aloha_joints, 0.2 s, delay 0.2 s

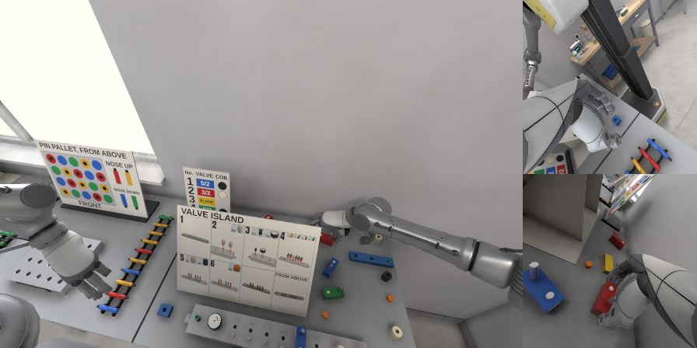R joints 46 45 -72 91 80 -37 -30, 605 -145 32, 0 0 -100, 26 97 0, 65, tips 12 10 134, 26 91 135, 7 91 136, -11 43 71. L joints 58 111 -98 129 130 -52 -112, 257 463 202, 0 0 -100, 36 93 0, 45, tips 14 -20 134, 26 -81 136, 6 -81 135, -11 -44 71. Torso joints 914. Base. Head 11 43. Camera 136 17 768, 72 13 -69, 18 -98 0
[1.013, 1.937, -1.714, 2.247, 2.264, -0.902, -1.954, 0.43, 0.014, -0.020, 0.134, 0.026, -0.081, 0.136, 0.006, -0.081, 0.135, -0.011, -0.044, 0.071, 0.805, 0.789, -1.254, 1.586, 1.392, -0.648, -0.527, 0.63, 0.012, 0.010, 0.134, 0.026, 0.091, 0.135, 0.007, 0.091, 0.136, -0.011, 0.043, 0.071, 0.914, 0.000, 0.000, 0.000, 0.184, 0.753]

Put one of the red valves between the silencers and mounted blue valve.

[1.013, 1.937, -1.714, 2.247, 2.264, -0.902, -1.954, 0.43, 0.013, -0.020, 0.134, 0.026, -0.082, 0.136, 0.006, -0.082, 0.135, -0.011, -0.044, 0.071, 0.805, 0.789, -1.254, 1.586, 1.392, -0.648, -0.527, 0.44, 0.013, 0.026, 0.133, 0.025, 0.081, 0.135, 0.007, 0.082, 0.135, -0.011, 0.043, 0.068, 0.914, 0.000, 0.000, 0.000, 0.184, 0.753]
